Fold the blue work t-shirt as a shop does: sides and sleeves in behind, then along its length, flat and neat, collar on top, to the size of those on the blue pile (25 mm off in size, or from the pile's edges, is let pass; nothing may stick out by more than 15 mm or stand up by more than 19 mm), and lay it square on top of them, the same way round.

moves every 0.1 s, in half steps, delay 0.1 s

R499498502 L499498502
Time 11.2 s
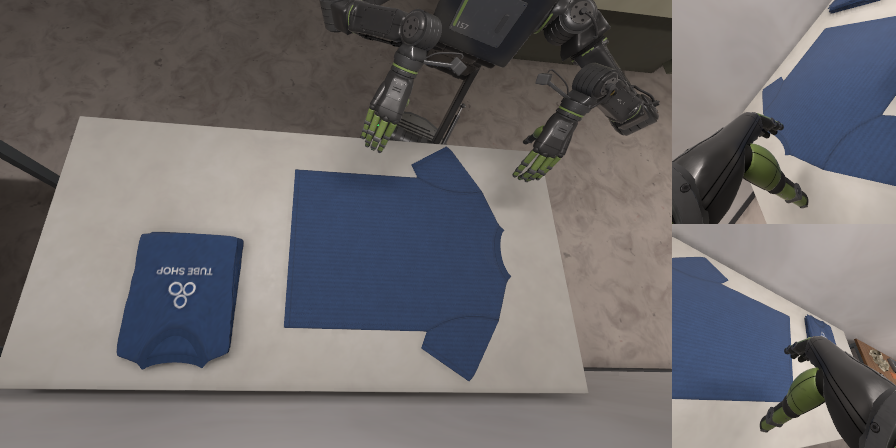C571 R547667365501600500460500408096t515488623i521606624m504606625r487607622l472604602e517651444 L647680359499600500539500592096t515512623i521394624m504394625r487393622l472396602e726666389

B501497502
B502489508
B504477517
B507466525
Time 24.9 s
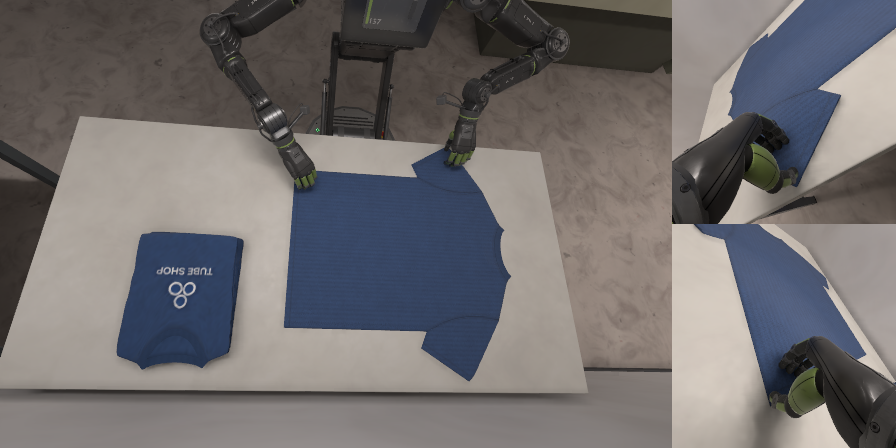C571 R495732364501600500569500428038t515520624i521573625m504573625r488574622l472576609e435679441 L619732389500600499502500600037t514479624i521427625m504427625r488426622l473424609e684676456

R499504502t500500501m500501501 Lt501501501m500499501
Li500500501
hold
Rt500505500i500496500m500495500r500495500l500495500 Lt501496500i500504500m500505500r500505500l500505500
R503504499 L500506500t500495500i500506500
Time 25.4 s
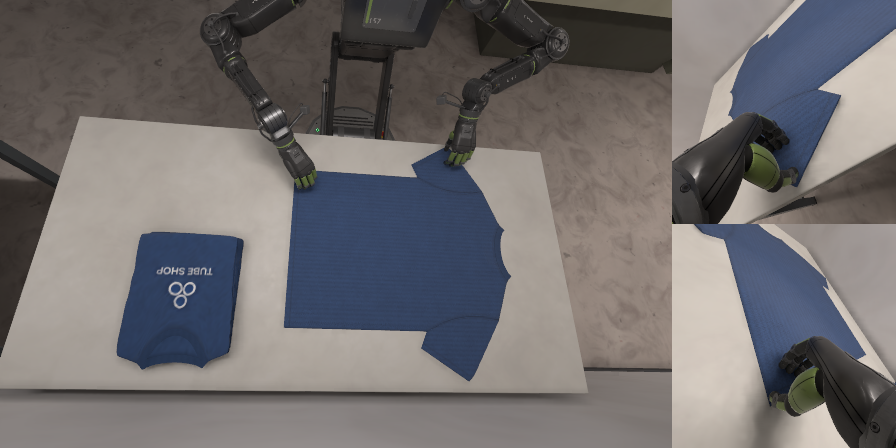C571 R495732364501600500569500428036t515521625i521572625m504572625r488573622l472574609e435678441 L619732389500600499503501600036t515479625i521427626m504428625r488427622l473425609e684676456

Rt500506500i500496500m500495500r500495500l500495500 L501506498t500495500i500506500m500505500r500505500l500505500
R503504497t500505500i500496500m500495500r500495500l500495500 L499504496t500495500i500506500m500505500r500505500l500505500
R505502498t500505500i500496500m500495500r500495500l500495500 L501504496t500495500i500506500m500505500r500505500l500505500
R505502498t500505500i500496500m500495500r500495500l500495500 L501504496t500495500i500506500m500505500r500505500l500505500
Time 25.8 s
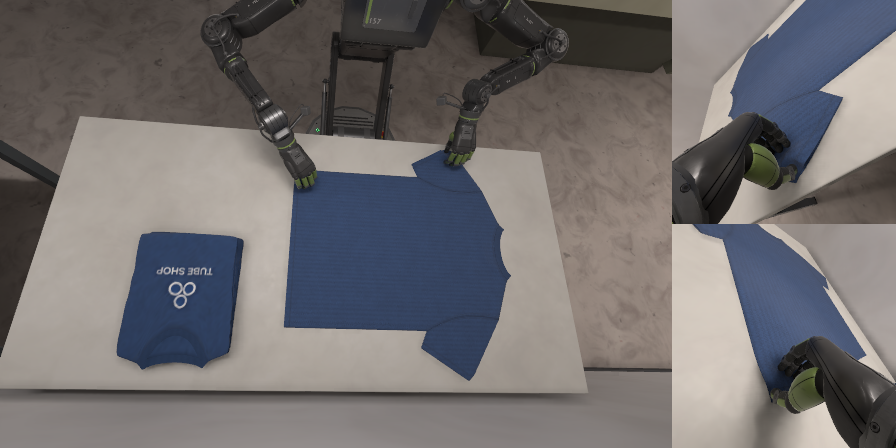C571 R495732363500600500569500428024t515527625i521567625m504566625r488566622l472567609e436679441 L619732388500600500502500600024t515473625i521434626m504435625r488434622l472433609e684677455

R503502499t500505500i500496500m500495500r500495500l500494500 L501504498t500495500i500506500m500505500r500505500l500505500
R503502499t500505500i500496500m500495500r500495500l500495500 L501504498t500495500i500507500m500505500r500505500l500505500
R503502497t500505500i500496500m500495500r500494500l500494500 L501504498t500495500i500507500m500505500r500505500l500505500
R503502497t500505500i500496500m500495500r500494500l500494500 L499504497t500494500i500507500m500505500r500505500l500505500
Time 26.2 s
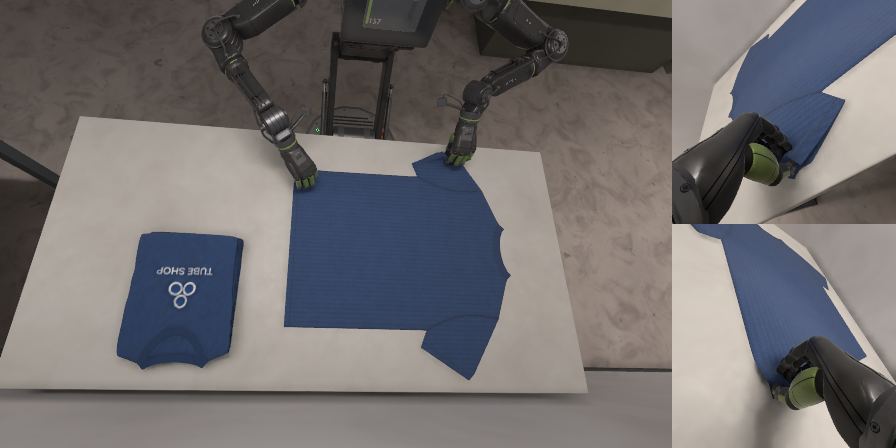C571 R496732362501600500569500428013t515533625i521561625m504560626r488559622l472560609e437679440 L619732386500600500502500600011t515468625i521442626m504441625r488441622l472439609e684677455

R503502497t500505500i500496501m500495500r500494500l500494500 L499504497t500494500i500508499m500505500r500505500l500506500
R503502499t500506500i500496501m500494500r500494500l501494500 L501504498t500494500i500508499m500505500r500505500l500506500
R503502499t500506500i500495500m500494500r500494500l501494500 L501504496t500494500i500507499m500506500r500506500l500506500
R503504497t500506500i500493500m500494500r500494500l500494500 L499504496t500493499i500506498m500506499r500506500l500506500
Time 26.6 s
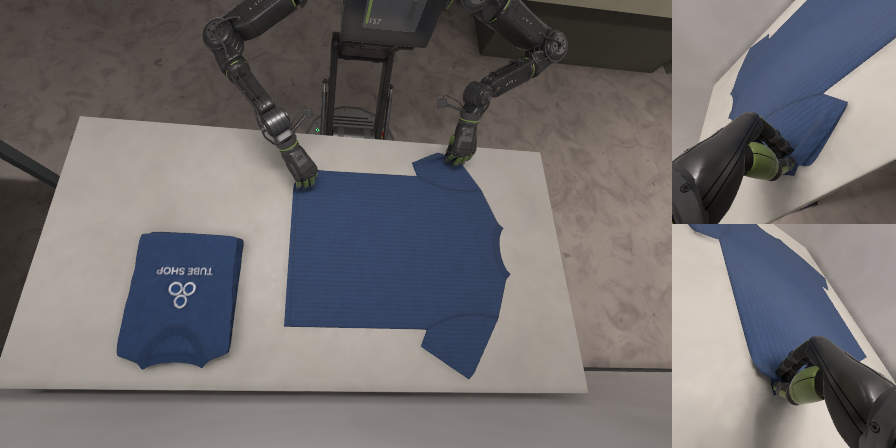C571 R497732361501600500569500428002t515538625i521556626m504554626r488552622l472553610e437680439 L619732385500600500502500600001t515463625i521448626m504447626r488447622l472446609e684678454

R503504497t500507499i500493499m500494499 Lt500496499m500506500r500506500l501505500
Rt500504499i500492498m500493499 L501506498t501490497i499505498m500502499
Rt501513496i500492497m500496498 Lt503478492i498511496m501504497
Rt503526490i499488495m501493496 Lt504467485i498517493m501507495
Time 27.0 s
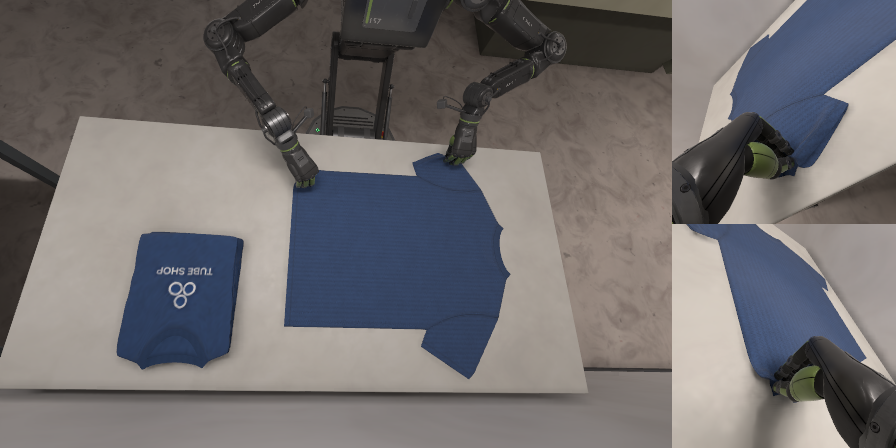C571 R498732361501600500569500428001t514536626i521551626m504551627r488548622l472549610e438680438 L619732385500600500503500600000t514462625i521449626m504450626r488453622l473451609e683678454

Rt504537484i498483493m501491495 Lt505465483i498519491m501508495
Rt505539482i498482492m501489494
hold
hold
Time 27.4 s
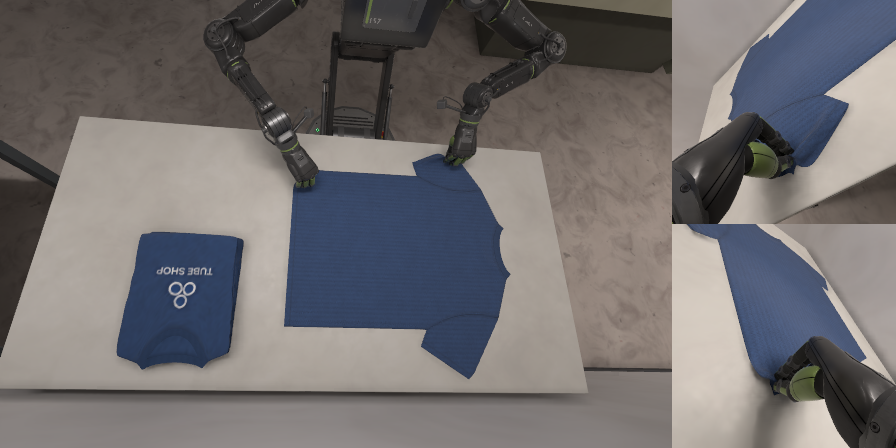C571 R498732361501600500569500428000t514538626i520552626m504552626r488548622l472549610e438680438 L619732385500600500503500600000t514460625i522450626m505449625r488453622l473451609e683678454

R499504502t505537482i499480491
hold
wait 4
R499500502 L500496500
R499494502 L500488500
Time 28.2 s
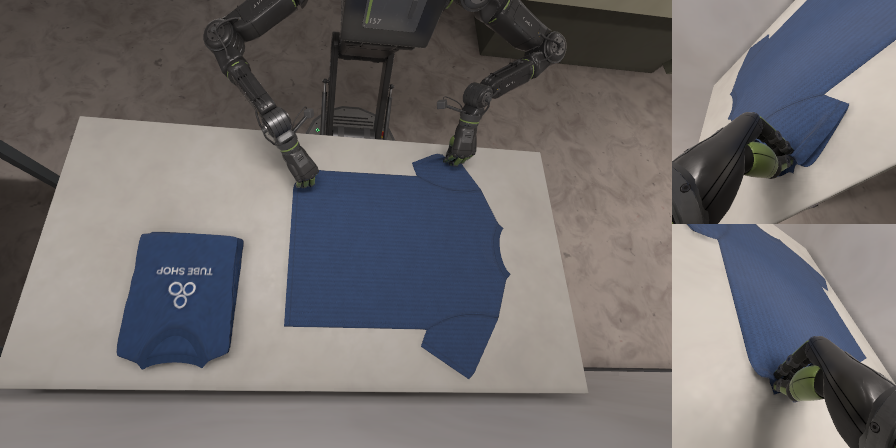C571 R498732361500600500569500428000t515538626i522552626m504552626r488548622l472549610e438680438 L619731385500600500502500600000t514459624i522450626m505448625r488453622l473451609e683678454

R499490502 L501478498
R499484502 L501470496
R498480499500502500500 L499464496
R498480499500504500500 L498460493e504484489
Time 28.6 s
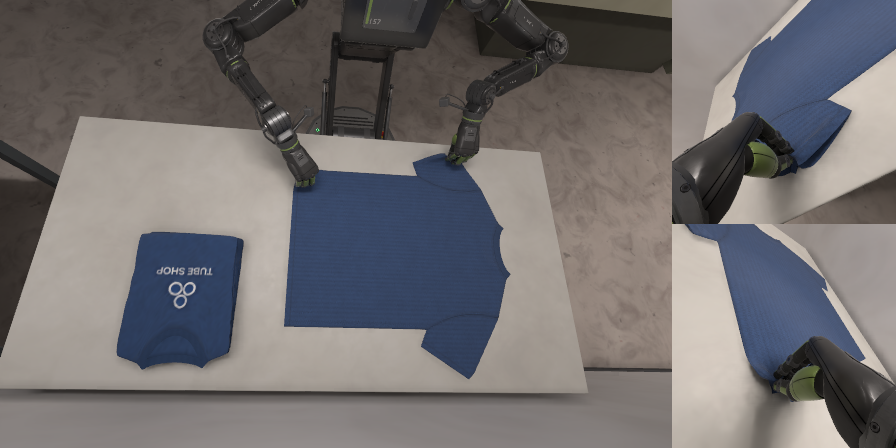C571 R497729361500600501569500427000t515538626i522552626m504552627r488548622l472549610e437679438 L619726384500600500503500600000t514459624i522450626m505448625r488453622l473451609e684676453

R499480497500508500500e496490499 L498460489
R499480496498512499500e497488497 L500460483
R501482496498514499500 L500458481
R499484496500514500500 L498460480
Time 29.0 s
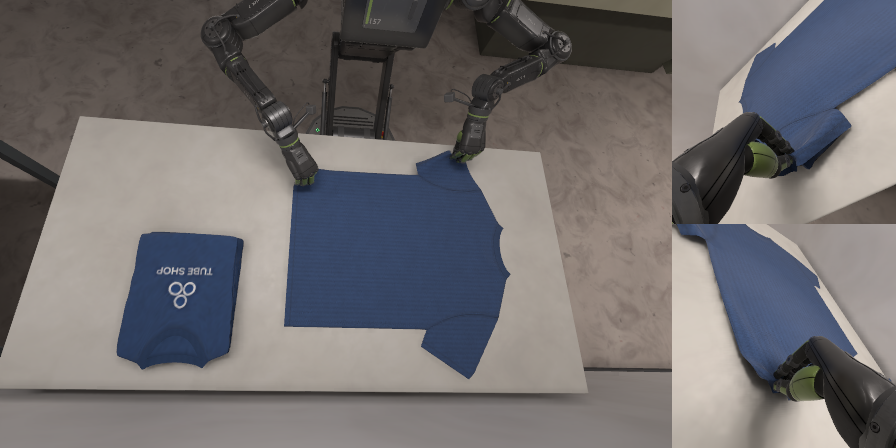C571 R497726359501600500562499422000t515538626i522552626m504553627r488548622l472549610e437677438 L619717380500600500503500600000t513459624i522450626m505448625r488453622l473451609e683674449

R500486494500512500500 L498466480
R500488494500508500500 L500472483
R501492496500504500500 L499482491
R500496500
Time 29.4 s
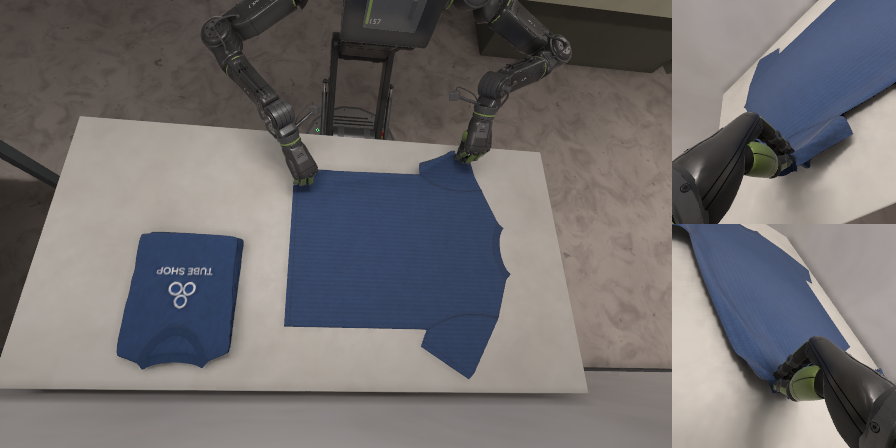C571 R497724358501600500557500418000t515538626i522552626m504553627r488548622l472549610e437677437 L619712376500600500503500600000t514459624i522450626m505448625r488453622l473451609e682674446

hold
hold
hold
hold
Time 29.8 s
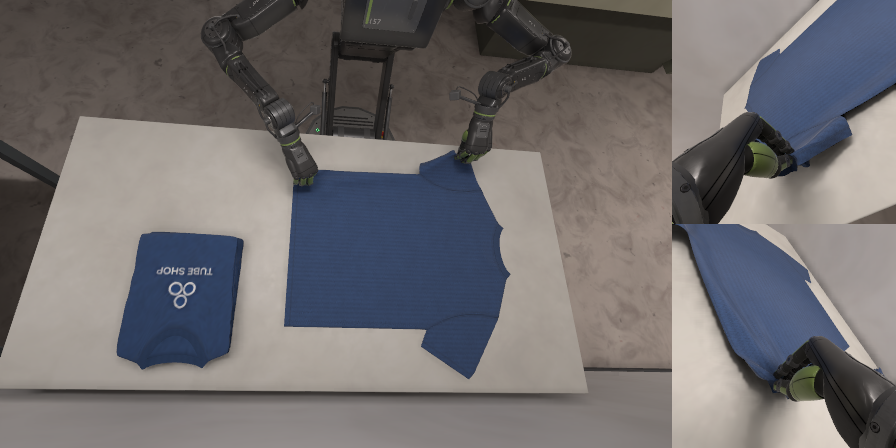C571 R497724358501600500557500418000t515538626i522552626m504553627r488548622l472549610e437677437 L619712376500600500503500600000t513459624i522450626m505448625r488453622l473451609e682674446

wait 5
R501494498501506503500 L501490492502500501500
R500490494503510503500 L500480483504500501500
R500486489506512502500 L499474478506500500500
R498486489508514503500 L499470474506500500500
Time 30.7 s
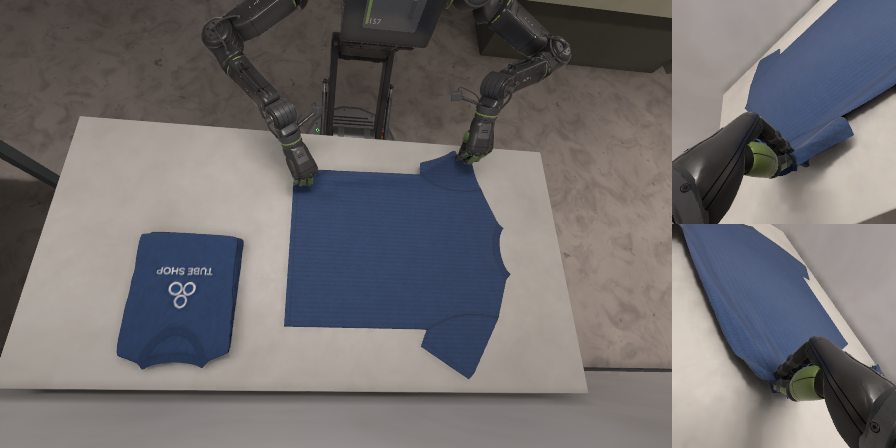C571 R497723357499600502553502415000t515538626i522552626m504553627r488548622l472549610e438677435 L619709374500600502503498600000t513459624i522450626m505448625r488453622l473451609e680674442

R498484487507516505500 L499468468508500501500
R499486485507518505500 L499468466509500499500
R500484483507518505500 L498468463509500499500
R499484485509518505500 L499468460508500501500
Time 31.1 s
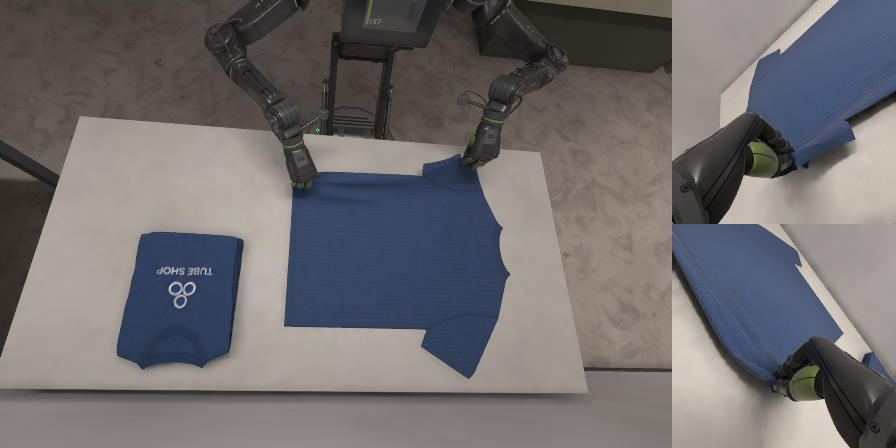C571 R497720354497600508542508409000t515538626i522552626m504553627r488548622l472549610e442676430 L619702367500600509503491600000t513458624i522450626m505448625r488453622l473451609e676674433

R498484482509520505500 L498470457510500501500
R498486480511520504500 L499472455511500500500
R498486480511518504500 L499474455511500500500
R498486480511518504500 L499474455511500500500
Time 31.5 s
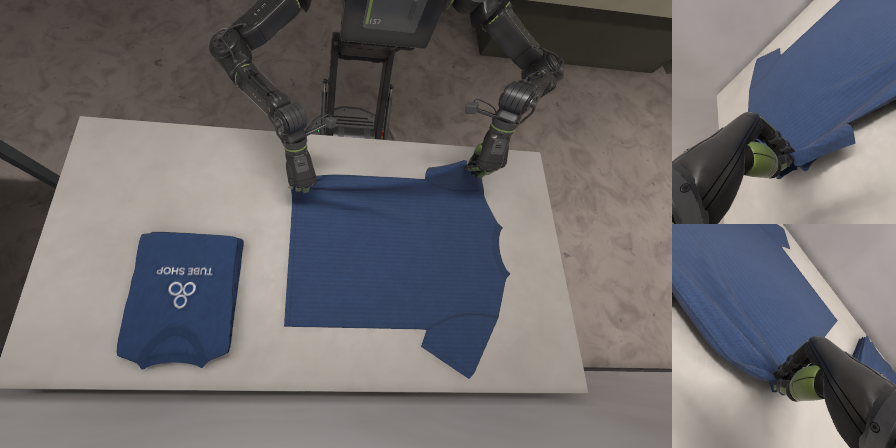C571 R497717349496599517527517405000t515538626i522552626m504553627r488548622l472549610e446675423 L619696357500599517503483599000t513458624i522450626m505448626r488453622l473451609e669672423

R498486482511518504500 L499476455511500500500
R498488482510516501500 L499478455511500500500
R498490482510514501500 L498482459509500499500
R497490484508514503500 L497484461507500498500
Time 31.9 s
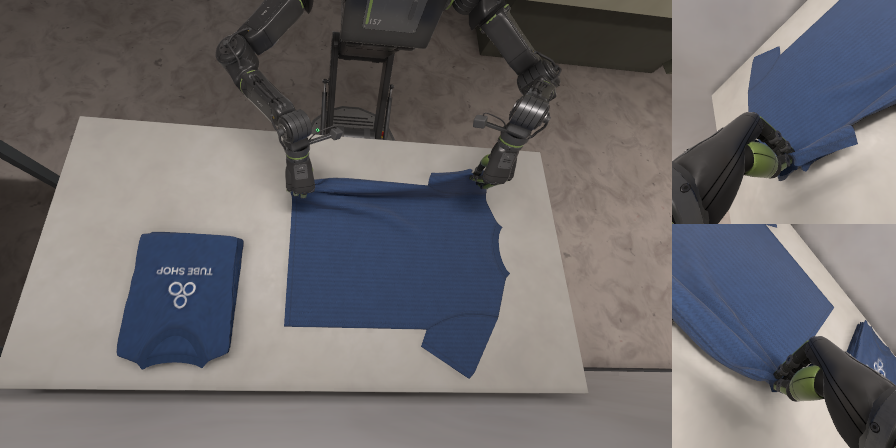C571 R496715345497597525515525404000t515538626i522552626m504553627r488548622l472549610e452673417 L618691347500597526503474597000t513458624i522450626m505448626r488453622l473451609e660668414

R498490487506512502500 L499488466507500498500
R500492489506510502500 L501490473506500500500
R499494496504506501500 L501492485
hold
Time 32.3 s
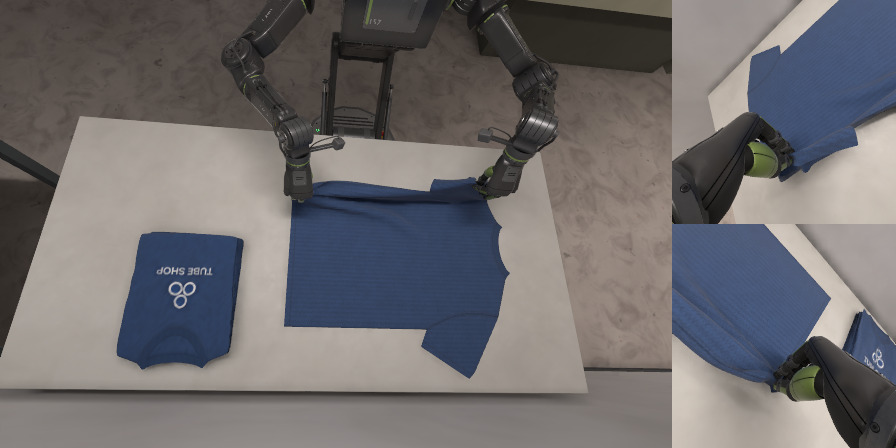C571 R496713342498595531506531405000t515538626i522552626m504553627r488548622l472549610e455672414 L618689339501595531503469595000t513458624i522450626m505448626r488453622l473451609e655665409

L499498504
hold
hold
hold
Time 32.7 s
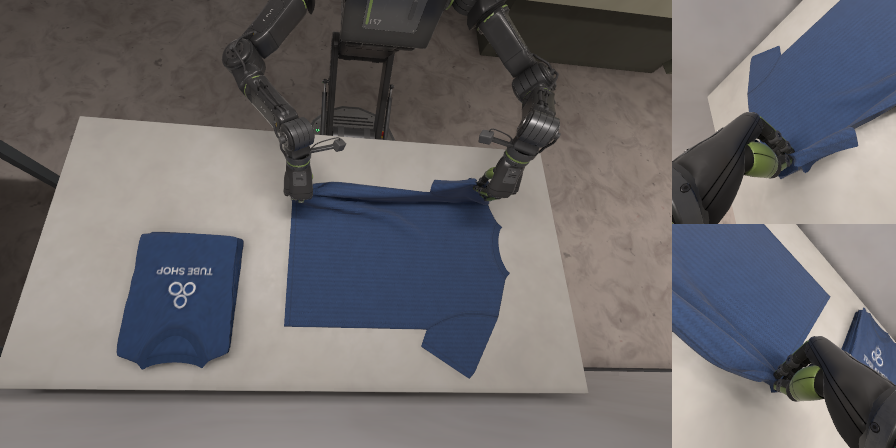C571 R496713342498595531506531405000t515538626i522552626m504553627r488548622l472549610e455672414 L618689339501595531502469595000t513458624i522450626m505448626r488453622l473451609e655665409

R500500500
hold
R499498502
hold
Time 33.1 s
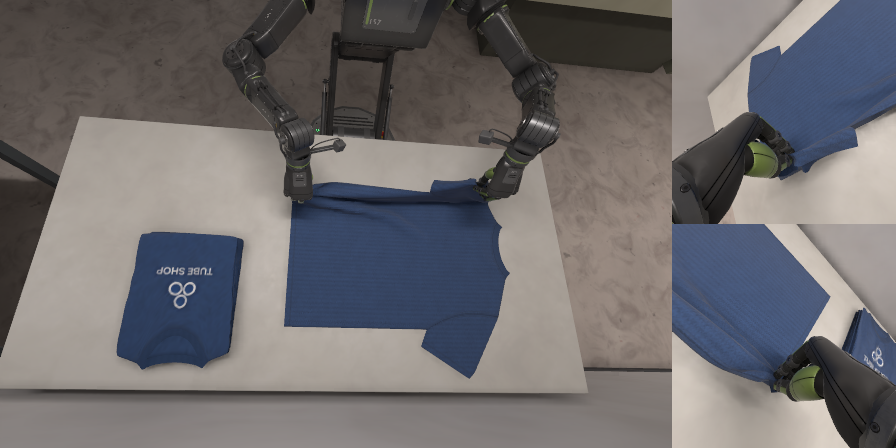C571 R496713342498595531506531405000t515538626i522552626m504553627r488548622l472549610e455672414 L618689339501595531502469595000t513458624i522450626m505448626r488453622l473451609e655665409

hold
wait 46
R499498504 L501498504 B501500500
R499498508 L502498507 B503500500
R501498509 L501498509 B504500500
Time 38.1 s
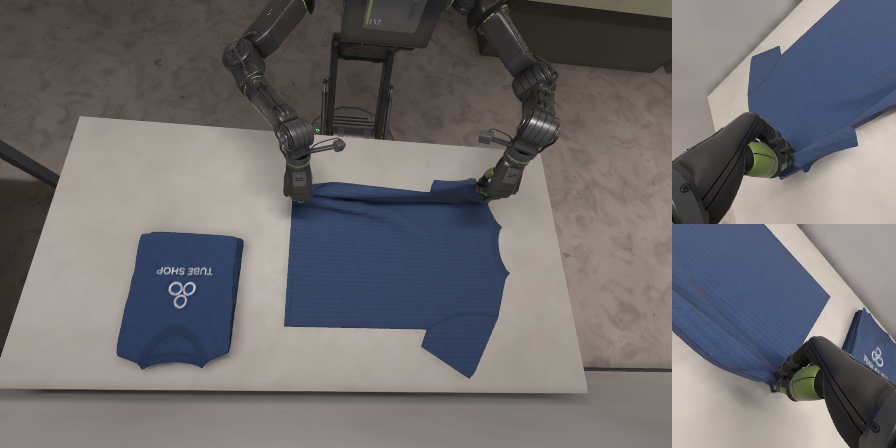C571 R496713342498595531506531405000t515538626i522552626m504553627r488548622l472549610e455672414 L618689340501595530503470595000t513458624i522450626m505448626r488453622l473451609e655666408

R501498509 L500498511 B505500500
R500498513 L499498515 B506500500
R500498517 L500496517 B507500499
R500498519 L500496517 B507500499
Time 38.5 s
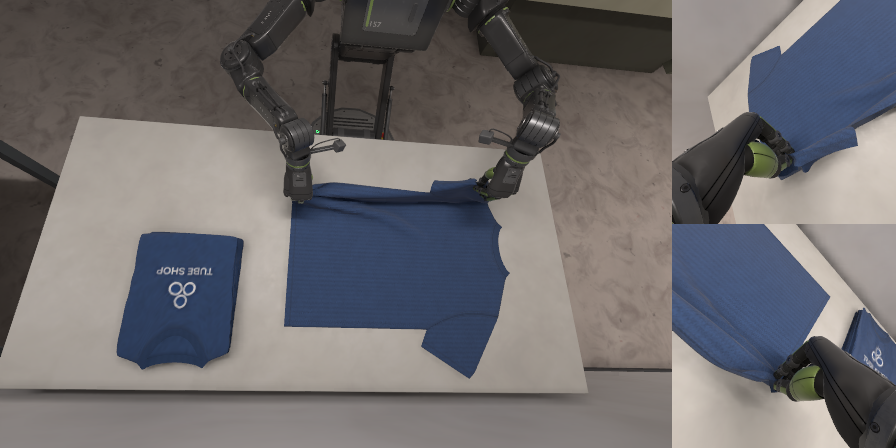C571 R496713342498595531506531405000t515538626i522552626m504553627r488548622l472549610e453672413 L618689339501595530503470595000t513458624i522450626m505448626r488453622l473451609e657666407

R500498519 L502496520 B508500500
R501498522 L501498522 B510500500
R502498524 L500498523 B511500500
R500498523 L500498523 B512500499
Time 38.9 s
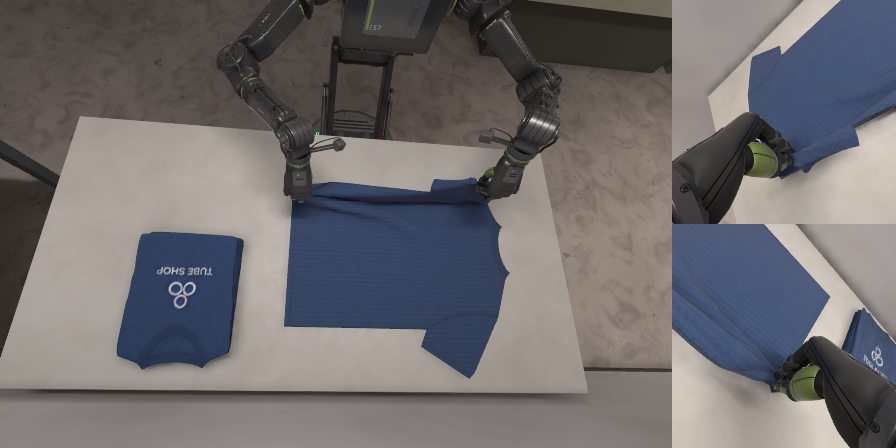C571 R496713342498595531506531405000t515538626i522552626m504553627r488548622l472549610e451673411 L618689340501595530503470595000t513458624i522450626m505448626r488453622l473451609e659667405

R500498525 L501498528 B512500500
R501498528 L502498530 B513500500
R502498530 L502498530e518498515 B514500500
R502498530e485494514 L502496530 B514500499
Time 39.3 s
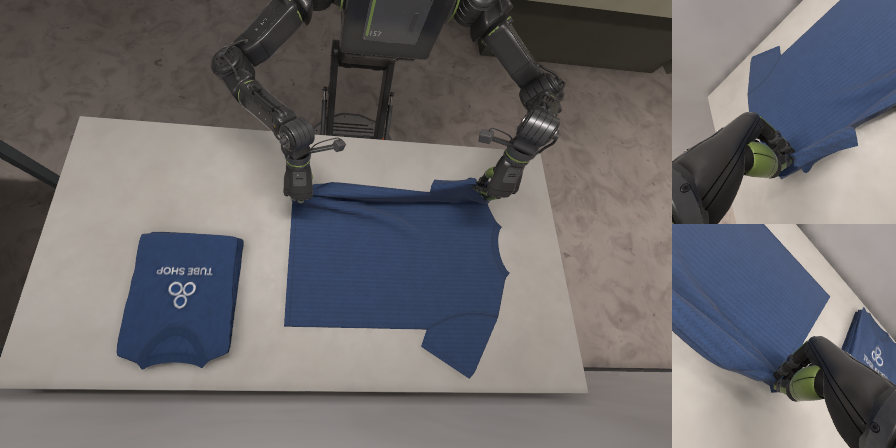C571 R496713342498595530506530405000t515538626i522552626m504553627r488548622l472549610e447673409 L618689340501595530503470595000t513458624i522450626m505448626r488453622l473451609e663668402

R500498530 L500496530 B515500499
R499496532 L501498534 B516500499
R501498534503500499500 L501498534502498501500 B516500500
R501498534 L501498534 B516500500
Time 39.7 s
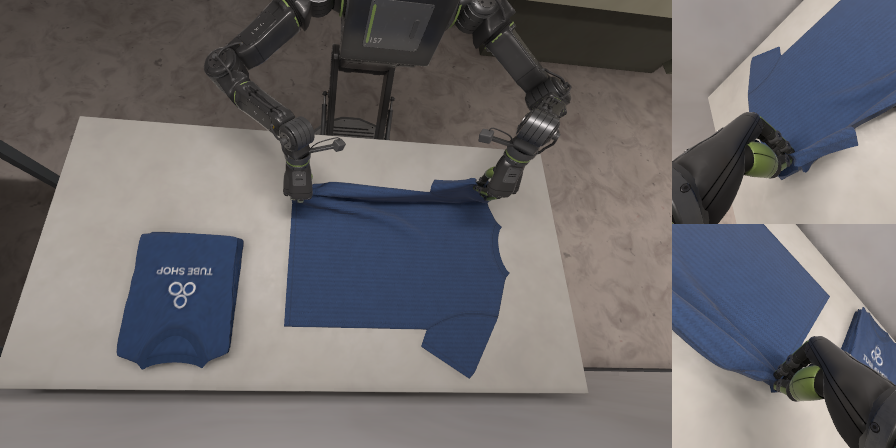C571 R496713342498595531506531405000t515538626i522552626m504553627r488548622l472549610e444673406 L618689340501595531502469595000t513458624i522450626m505448626r488453622l473451609e666668399

R501498534 L500496536500500500500 B516500499
R501498534 L502498537 B516500499
R500498536 L503498535 B517500499
R500498536 L503496535 B517500500
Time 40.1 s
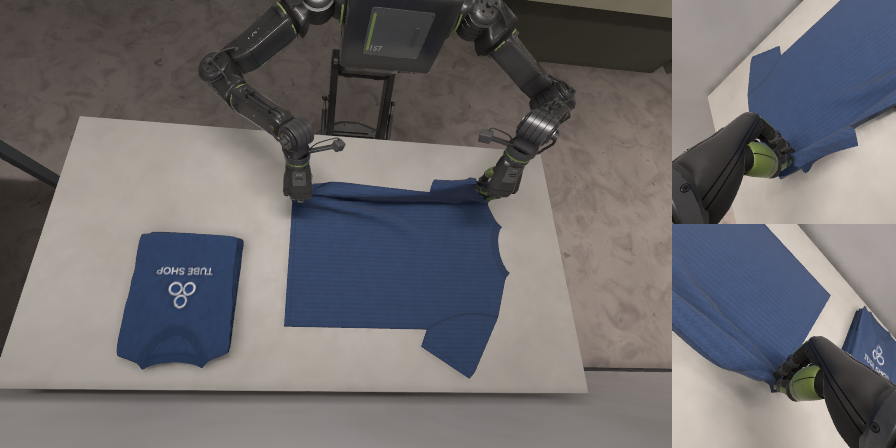C571 R496713343498595531505531405000t515538626i522552626m504553627r488548622l472549610e440673403 L618689340501595531503469595000t513458624i522450626m505448626r488453622l473451609e670669396

R501500534500498500500 L501498534 B517500500
R501500534 L500498536 B517500500
R503498535 L500496536 B517500499
R501498534 L503496535 B516500499
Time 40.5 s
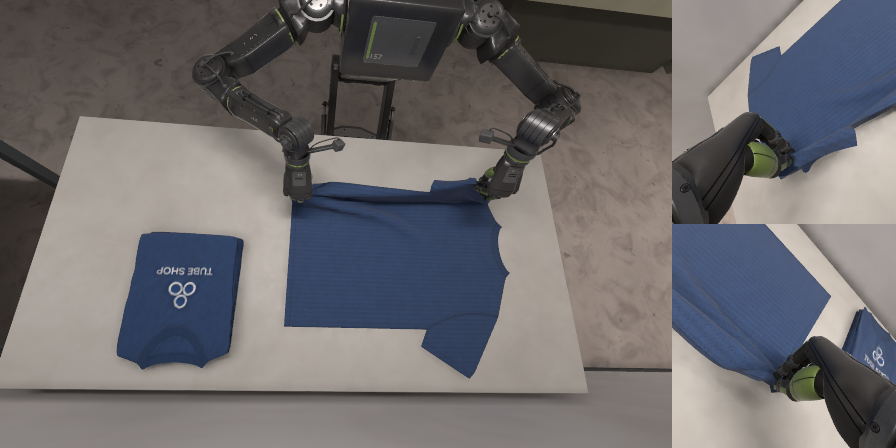C571 R496713343498595531506531405000t515538626i522552626m504553627r488548622l472549610e437672399 L618689340501595531503469595000t513458624i522450626m505448626r488453622l473451609e673669392

R501498532 L501498534 B516500499
R501496532 L501498534 B515500499
R501498532 L501498532 B515500500
R499498532 L502498530 B515500500
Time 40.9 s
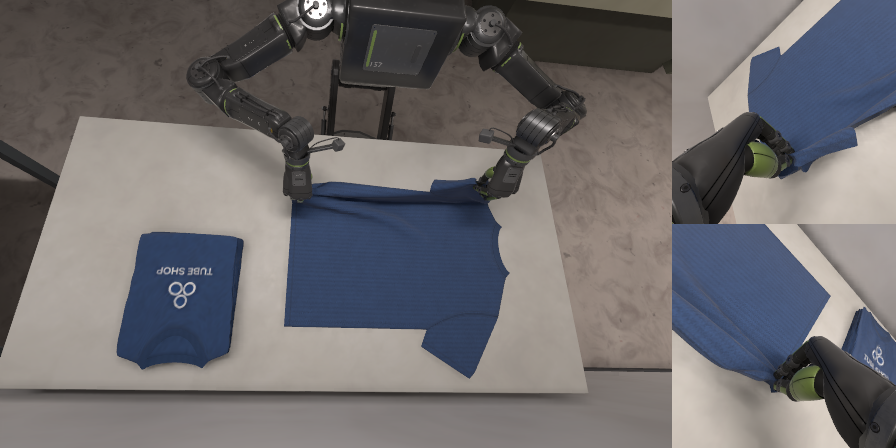C571 R496713343498595531506531405000t515538626i522552626m504553627r488548622l472549610e435672396 L618689340501595531503469595000t513458624i522450626m505448626r488453622l473451609e675668389

R501498528 L500498530 B514500500
R501498526 L501498528 B513500499
R501498528 L501496528 B512500499
R501498526 L501496526500498500500 B512500499
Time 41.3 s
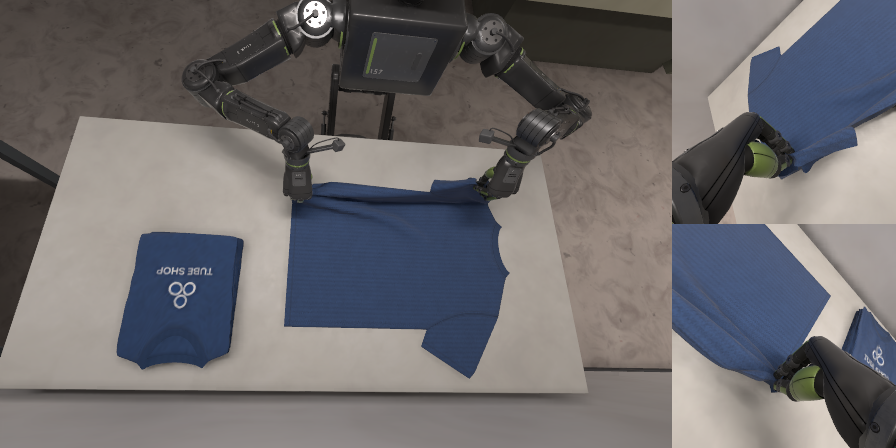C571 R496713343498595531506531405000t515538626i522552626m504553627r488548622l472549610e432671394 L618689340501595531503469595000t513458624i522450626m505448626r488453622l473451609e677668386

R500498523 L502498524 B511500500
R499498521 L501498522 B510500500
R500498519 L500498519 B509500500
R500498517 L500498519 B508500500
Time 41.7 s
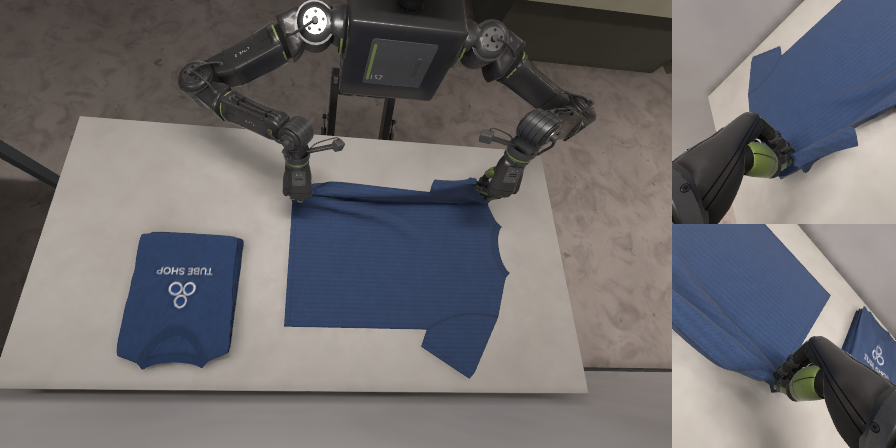C571 R496713343498595531506531405000t515538626i522552626m504553627r488548622l472549610e431670392 L618689340501595531502469595000t513458624i522450626m505448626r488453622l473451609e679667384

R501498515 L500498517 B507500500
R501498515 L500498513 B506500500
R500498513 L500498511 B505500500
R499500508 L500498511 B504500499
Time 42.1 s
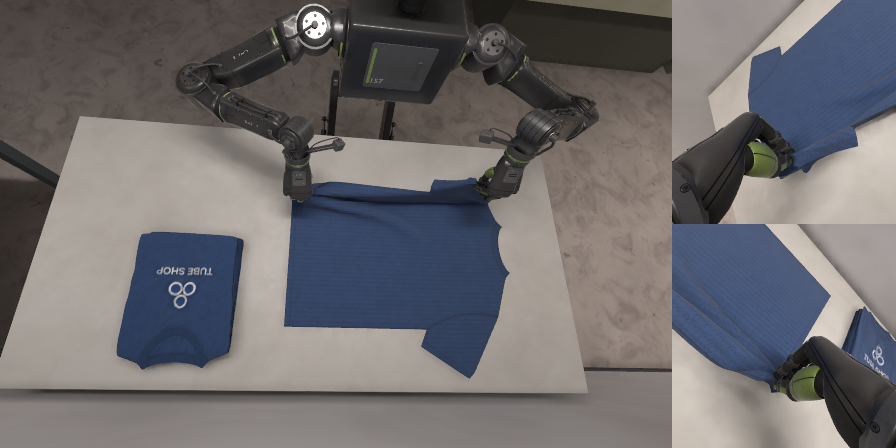C571 R496713343498595531506531405000t515538626i522552626m504553627r488548622l472549610e430670390 L618689340500595531502469595000t513458624i522450626m505448626r488453622l473451609e680666383

R500498506 B503500499
R500498506 L501498504
L501498504
hold
